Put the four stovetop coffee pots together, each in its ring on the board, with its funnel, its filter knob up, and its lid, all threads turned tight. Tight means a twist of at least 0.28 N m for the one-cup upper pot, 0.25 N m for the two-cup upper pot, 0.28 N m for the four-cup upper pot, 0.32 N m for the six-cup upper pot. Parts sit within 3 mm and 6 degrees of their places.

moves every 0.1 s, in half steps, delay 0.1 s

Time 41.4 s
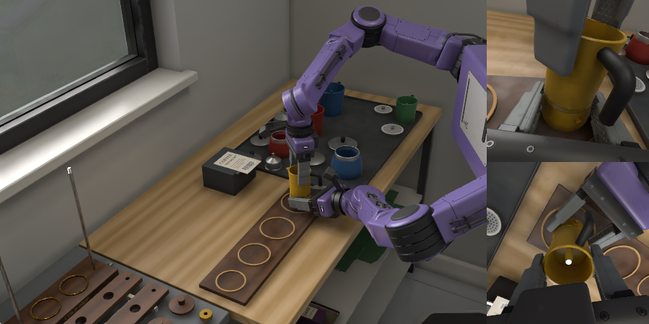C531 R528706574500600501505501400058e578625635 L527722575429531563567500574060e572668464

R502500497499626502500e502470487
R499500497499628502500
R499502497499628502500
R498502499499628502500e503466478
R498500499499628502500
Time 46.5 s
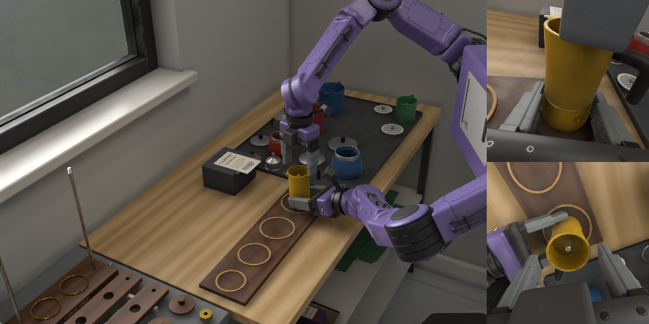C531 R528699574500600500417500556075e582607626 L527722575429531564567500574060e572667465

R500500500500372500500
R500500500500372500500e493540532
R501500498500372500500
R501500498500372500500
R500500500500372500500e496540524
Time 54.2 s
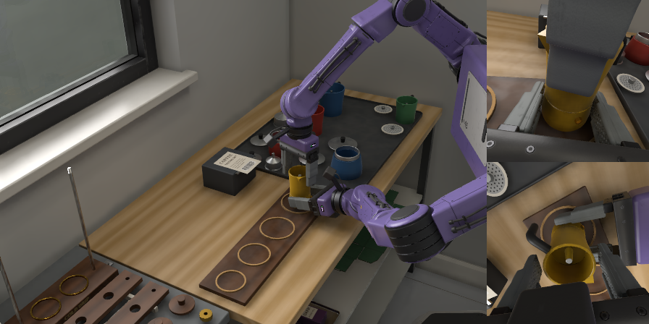C531 R528706573500600500566500425075e590596586 L527722575429531564567500574060e572668465

R502450501500492500500
R502454501500456500500
R501476498500414500500e497488544
R500496500500386500500
R500502500500378500500
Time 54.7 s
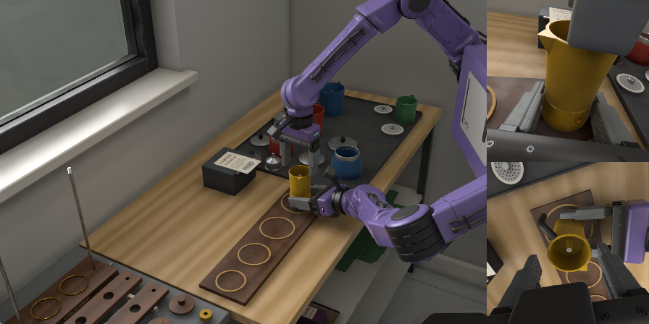C531 R528699573500600500588500453075e591592592 L527721575429531564567500574060e572668465

R500500500500378500500
R501498498500378500500
R500498500500378500500e483514559
R502500501500378500500
R499500502500378500500
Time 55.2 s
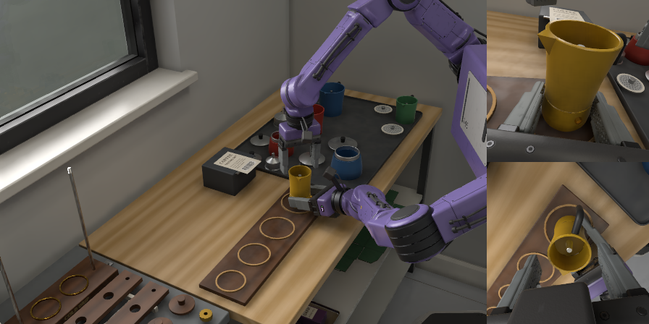C531 R528699573500600500588500548075e588594605 L527721575429531564567500574060e572668465

R502500501501378498500
R501500498500378500500e484526555
R501500498500378500500
R500500500500380500500
R500500500500380500500e486534549
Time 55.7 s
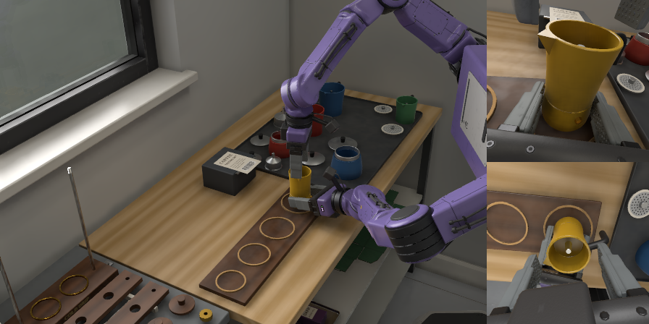C531 R528699573500600500517500599075e585598615 L527721575429531564567500574060e572668465

R500500500500378500500
R500500500500384500500
R500500500500422500500
R501498498500464500500
hold
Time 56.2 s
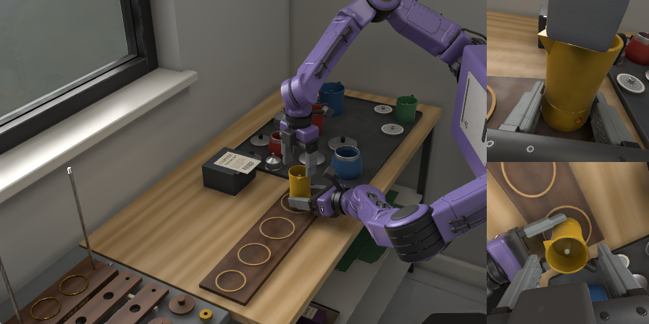C531 R527699574500600500433500574075e582605624 L527722575429531564567500574060e572668465

hold
R502500501
R502504501
R503526499
R504546498e485524497
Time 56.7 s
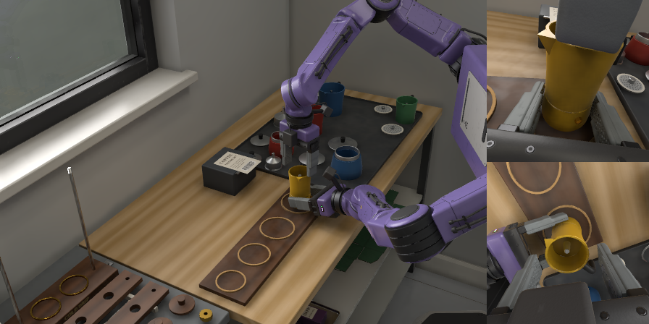C531 R528699574500600500431500572075e582606625 L527722575429531564567500574060e572668465

R503544499
R502526501
R502508501
R503500499500500500460
R501498498500500500460
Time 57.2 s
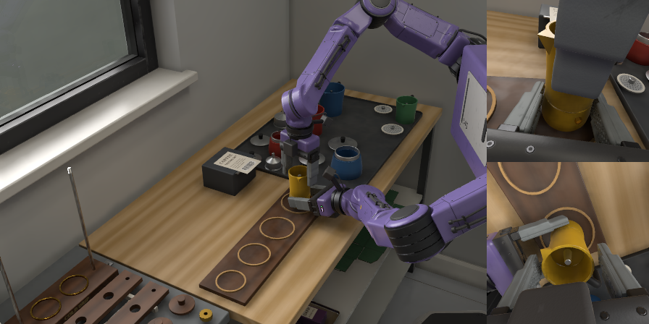C531 R528706574500600500431500572075e580609624 L527722575429531564567500574060e572668465

R500500500500500500460
R500500500500500500490
R500500500500508500490
R500498500500546500490
R501498498500590500500
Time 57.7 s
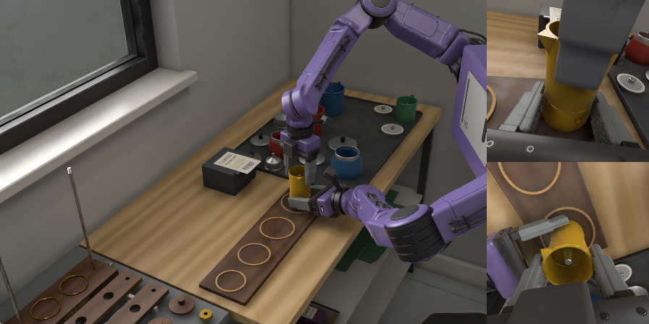C531 R528706574500600500433500574058e580608623 L527722575429531564567500574060e572668465

R501498498500618500500e508468460
R501498498500626500500
R501498498500628500500e512470455
R500498500500626500500
R500498500499608502500
